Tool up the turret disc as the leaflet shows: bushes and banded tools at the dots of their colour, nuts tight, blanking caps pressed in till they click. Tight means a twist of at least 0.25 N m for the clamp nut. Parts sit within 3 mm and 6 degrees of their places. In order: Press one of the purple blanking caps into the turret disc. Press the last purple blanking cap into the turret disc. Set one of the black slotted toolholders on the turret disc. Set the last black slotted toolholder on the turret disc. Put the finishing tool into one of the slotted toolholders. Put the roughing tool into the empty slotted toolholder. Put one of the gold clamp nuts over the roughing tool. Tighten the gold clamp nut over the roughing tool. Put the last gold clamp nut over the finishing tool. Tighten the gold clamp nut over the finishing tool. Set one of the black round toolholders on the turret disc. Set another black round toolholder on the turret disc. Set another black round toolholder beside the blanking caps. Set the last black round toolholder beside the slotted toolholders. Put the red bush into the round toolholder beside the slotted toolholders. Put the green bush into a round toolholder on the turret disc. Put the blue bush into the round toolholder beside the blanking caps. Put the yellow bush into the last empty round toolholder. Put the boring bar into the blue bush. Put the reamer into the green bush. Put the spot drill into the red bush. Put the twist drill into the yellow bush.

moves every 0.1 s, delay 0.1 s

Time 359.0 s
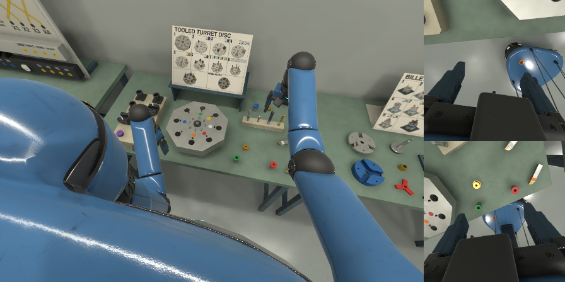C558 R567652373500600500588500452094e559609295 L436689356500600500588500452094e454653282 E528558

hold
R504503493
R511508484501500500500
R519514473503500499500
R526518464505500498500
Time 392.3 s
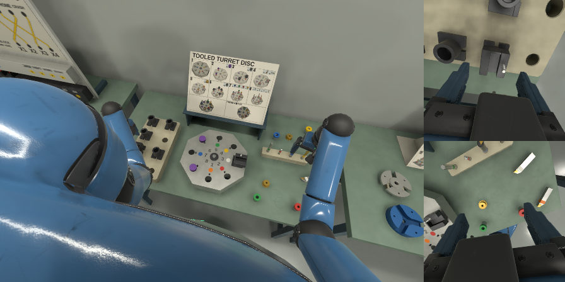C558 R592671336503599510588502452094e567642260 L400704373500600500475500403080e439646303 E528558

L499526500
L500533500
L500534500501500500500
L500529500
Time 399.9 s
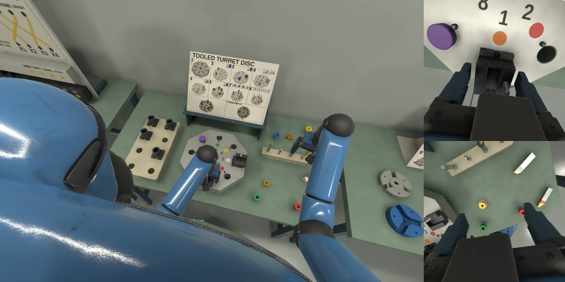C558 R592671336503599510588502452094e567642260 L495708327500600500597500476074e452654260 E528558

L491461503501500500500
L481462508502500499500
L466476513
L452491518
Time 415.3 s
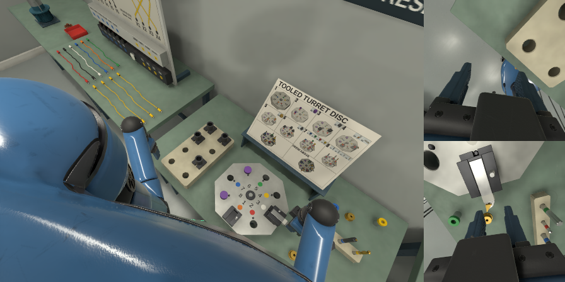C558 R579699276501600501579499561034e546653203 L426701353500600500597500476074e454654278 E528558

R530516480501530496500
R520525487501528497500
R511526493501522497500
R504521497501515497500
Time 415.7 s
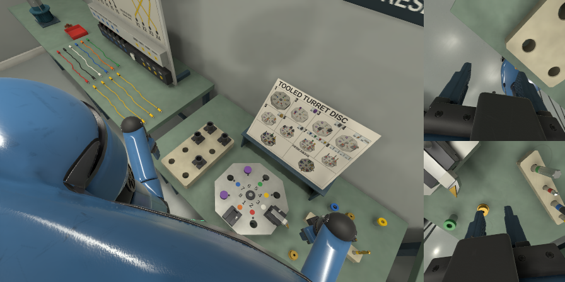C558 R591704268506600501597494523034e541653202 L426701353500600501597500476074e454654279 E528558

R501511499
R500503499500502500500
hold
R500500500
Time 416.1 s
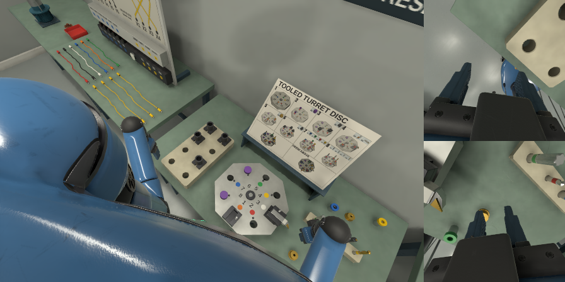C558 R592710267508600500599492509034e541652201 L426701353500600501597500476074e454654278 E528558

hold
B492500500
B479500499
B465500499
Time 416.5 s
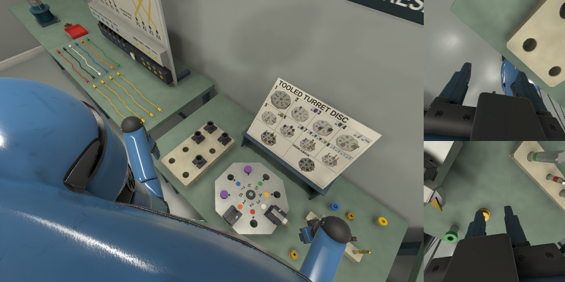C558 R592710266508600500599492509034e540652201 L425701352499600500597501476074e453654278 E528558

B454501499
B446501498
B442501498
B443500498
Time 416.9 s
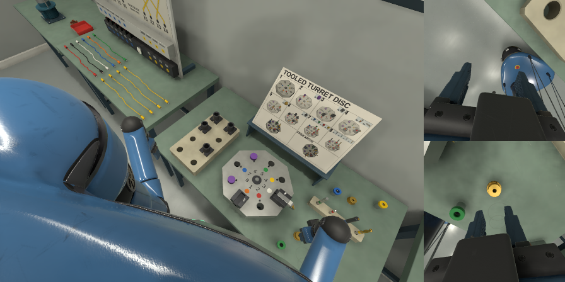C558 R592710266508600500599492509034e541652201 L426701353500600500597500476074e454654278 E528558

B447500498
B455501499
B466501499
B480500499
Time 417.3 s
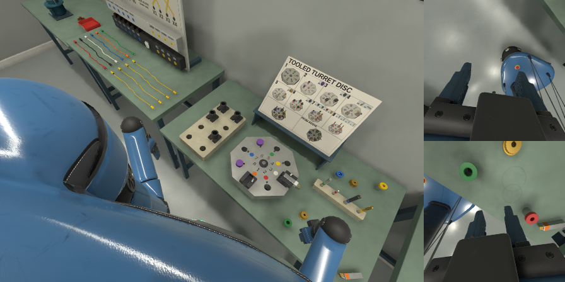C558 R593710267508600501599492509034e541652203 L426701353500600501597500476074e454654280 E528558

hold
hold
hold
hold
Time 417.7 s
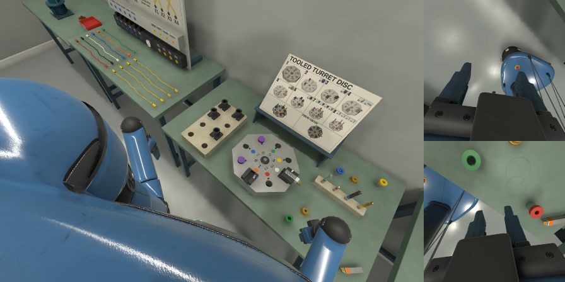C558 R592710267508600501599492509034e541652201 L426701353500600501597500476074e454654278 E528558

hold
hold
hold
hold
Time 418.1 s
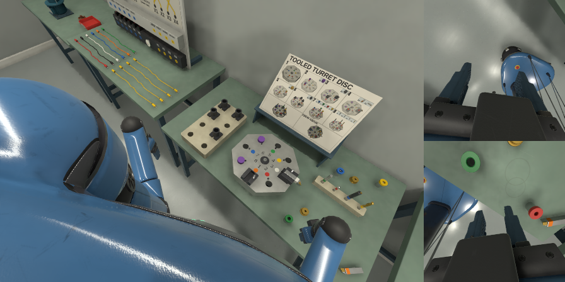C558 R593710267508600500599492509034e541652202 L426701353500600501597500476074e454654279 E528558

hold
R511501496501508499503
R521502488502517498500
R530502480503526497500
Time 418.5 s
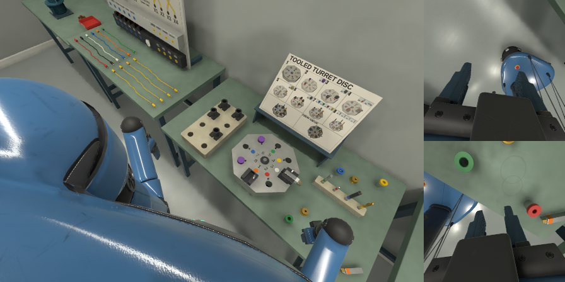C558 R595710265509600501600491500034e540652201 L426701352500600500597500476074e454654278 E528558

R537501475503532496504
R541502474504534496500
R543503475505535496500
R543504476505536495500
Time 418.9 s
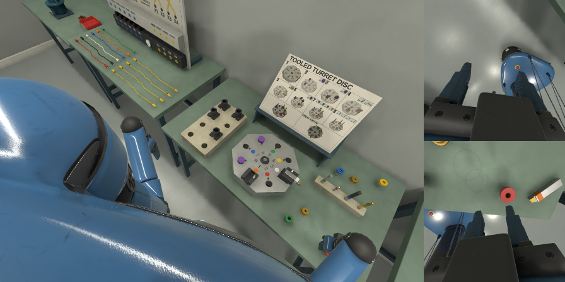C558 R612711255514599501587488453038e538653207 L426701353500600501597500476074e454654279 E528558

R540506476506535495500
R537508478507535495500
R533512480507535496503
R527517483507534496500
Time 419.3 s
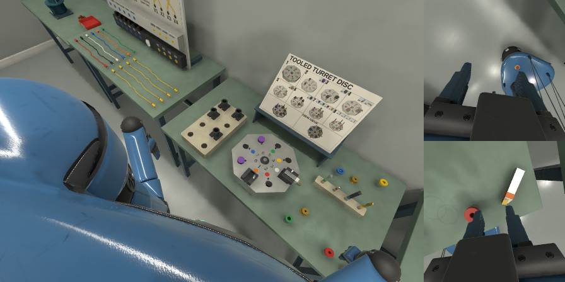C558 R629715244521598501549491414038e542654213 L426701353500600500597500476074e454654278 E528558

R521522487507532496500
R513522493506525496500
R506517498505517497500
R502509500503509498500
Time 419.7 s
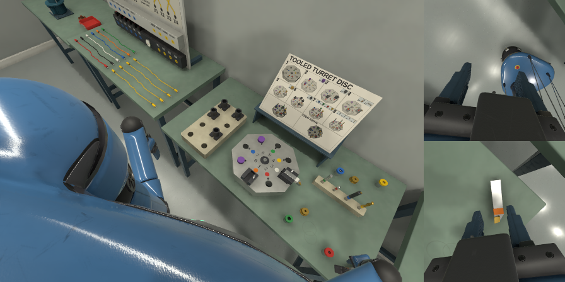C558 R637724239526596501509499400041e546654215 L426701353500600501597500476074e454654279 E528558

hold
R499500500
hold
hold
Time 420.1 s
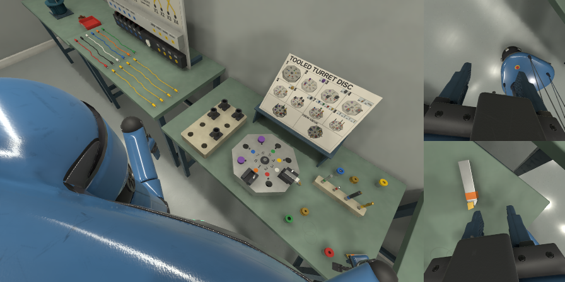C558 R637725239528596501504500400041e546654215 L426701353500600501597500476074e454654279 E528558

R506493507
R513486514499501500500
R519488521
R522496524500502501500
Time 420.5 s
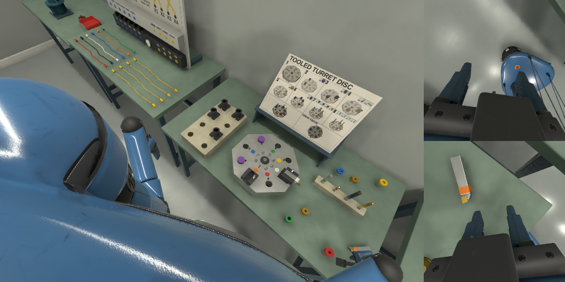C558 R640722243528596501503500400041e549654216 L426701353500600501597500476074e454654279 E528558

R516507517
R506514507500501500500
R501510501
R499503500
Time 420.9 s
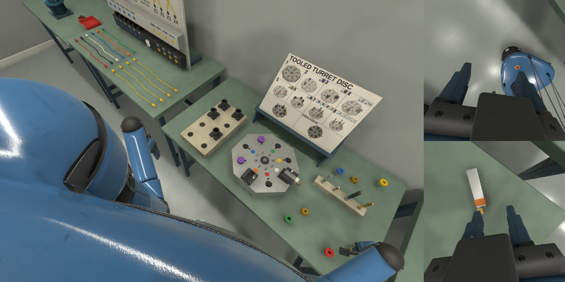C558 R646725250527596499501499400041e557654219 L426701353500600500597500476074e453654278 E528558

hold
hold
R506500507
R513500513
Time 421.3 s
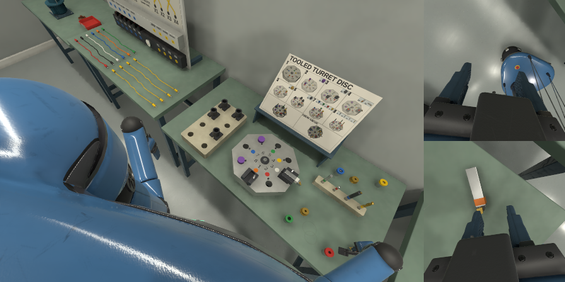C558 R646725250527596500501500400041e558654220 L426701353500600501597500476074e454654279 E528558

R514500514
R511500512
R506499507
hold
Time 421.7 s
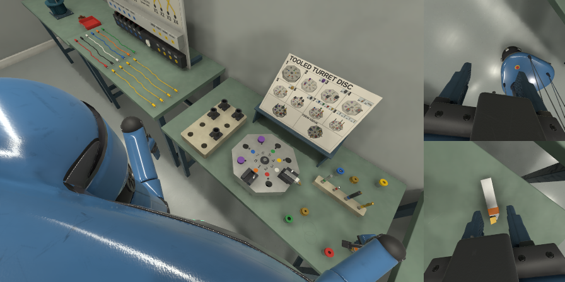C558 R652726256527596500501499400041e564653223 L426701353500600500597500476074e454654278 E528558

R499499500
hold
hold
hold
R498505501500499509500
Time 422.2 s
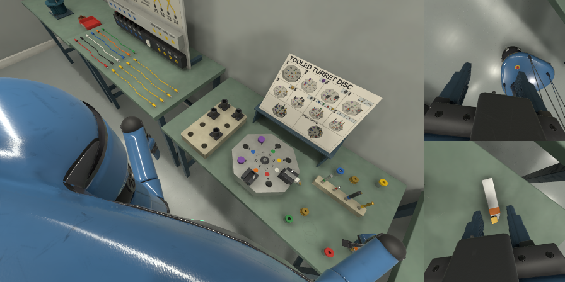C558 R652725256527596500501499400041e565653223 L426701353500600501597500476074e454654279 E528558

R496511501500497518500
R496517500500497518500
R496521500500498515500
R497518500500499509500
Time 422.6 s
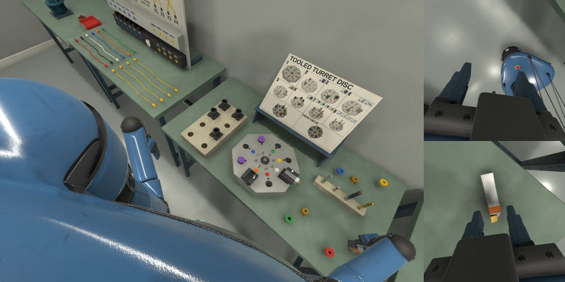C558 R651730256508600500504500400041e574651226 L426701353500600501597500476074e454654278 E528558

R499513499500500503469
R499507499
R500501500
hold
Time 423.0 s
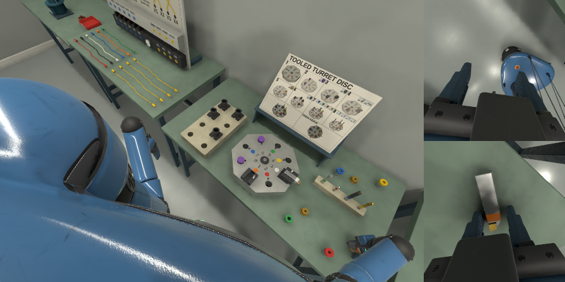C558 R650737256500600500505500400038e580649228 L426701353500600500597500476074e454654278 E528558

hold
hold
hold
hold
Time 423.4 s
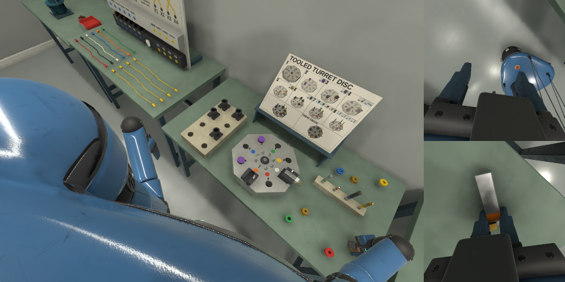C558 R650736256500600500505500400020e580649228 L426701353500600501597500476074e454654278 E528558

R496487503500499500500
R489475507500498500500
R474470515500495500500
R459470522500493500500
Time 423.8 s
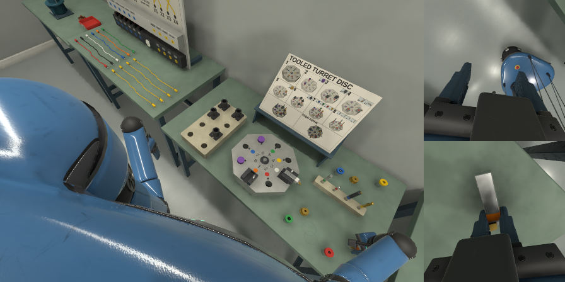C558 R646730258500600500507500400020e576650228 L425701353500600500597501476074e453654278 E528558

R452474526500492500500
R450478528500491500500
R450480529500491500500
R450481529500491501500
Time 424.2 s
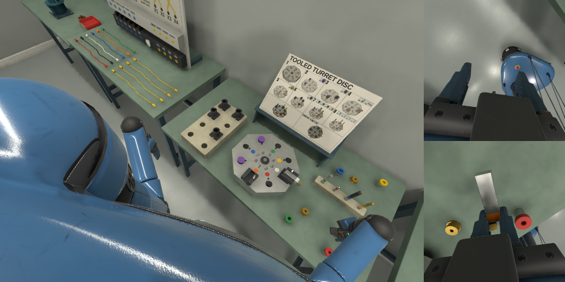C558 R625718270500600500520500402020e562654224 L426701353500600500597500476074e454654278 E528558

R450481528501491501500
R450481529501491500500
R449481529500491500500
R449480529500492501500
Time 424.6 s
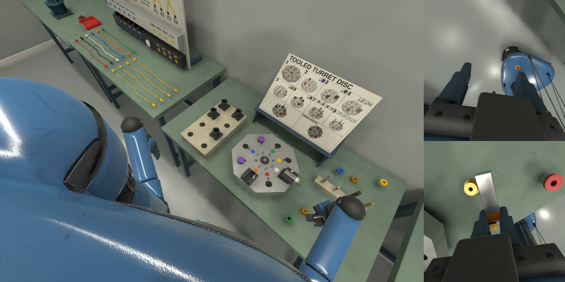C558 R603710283501600500533500406020e554654220 L426701353500600500597501476074e454654278 E528558

R450480529501492501500
R450480529501491501500
R450481529500491501500
R450481530500491500500
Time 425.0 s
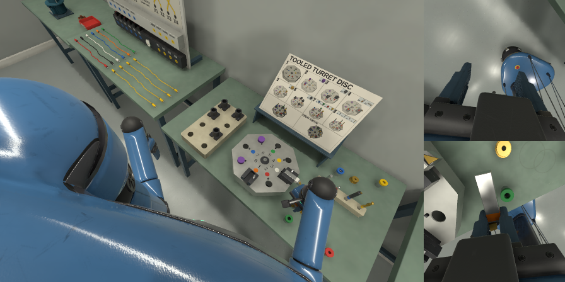C558 R580702296500600500545500411020e553654220 L426701353500600500597500476074e454654278 E528558

R449480530501491500500
R449480530501491501500
R449480530500491501500
R449483530500491501500
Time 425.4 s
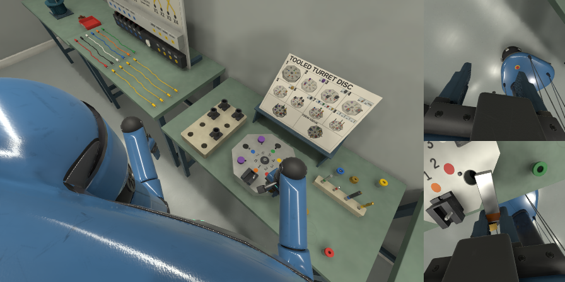C558 R558693309500600500557500418020e553654229 L426701353500600500597500476074e454654278 E528558

R450493529500490500500
R454504526500489500500
R469514518501490501500
R486519509501493501500
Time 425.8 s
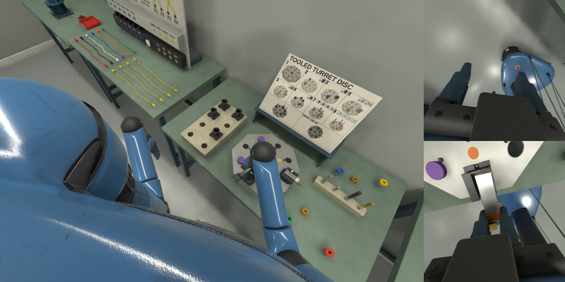C558 R538692320500600499569499428020e549651242 L426701353500600500597500476074e454654278 E528558

R496513503
hold
hold
hold
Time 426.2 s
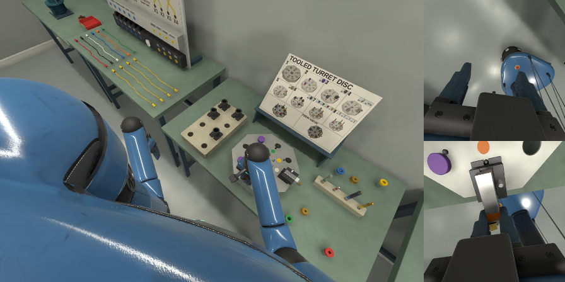C558 R535697322499600500572500431020e548650244 L426701353500600501597500476074e454654278 E528558

R500505499498500495500
R499512498497501490500
R499513499496501489500
R499511499497501491500
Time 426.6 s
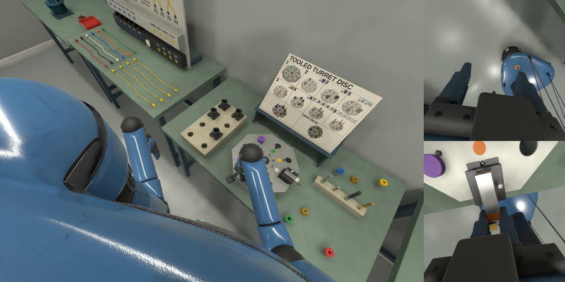C558 R535701321509600496571491430020e547650245 L426701353500600500597500476074e454654278 E528558

R500508499498501495500
R500505499
R500503500
R500502500
